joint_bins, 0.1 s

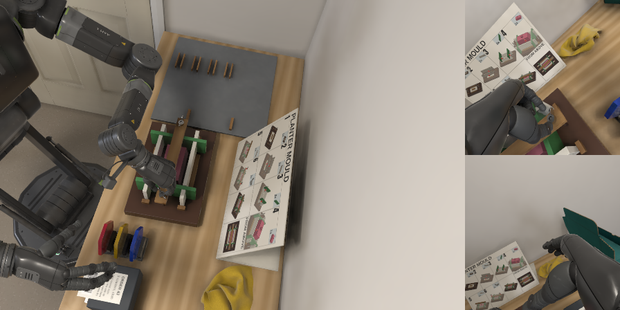R joints 46 56 -28 114 -118 52 -97, 534 -197 384, 30 82 -48, 94 -33 3, 96, tips 15 -12 123, 21 106 124, 4 106 125, -13 107 122, -28 104 102. L joints 60 20 -68 98 26 -95 75, 516 49 150, 0 0 -100, -98 -20 0, 11, tips 15 -28 124, 15 -65 125, 6 -43 75, -10 -40 66, -21 -39 60. Torso joints 376. Base. Camera 807 -282 1151, -15 47 -87, 88 46 10

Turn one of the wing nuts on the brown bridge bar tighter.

128 128 128 128 128 128 128 255 128 128 128 128 128 128 128 128 128 128 128 128 128 128 128 127 128 127 127 127 129 128 29 128 128 128 128 128 128 128 128 128 128 128 128 128 128 128 128 128 128 128
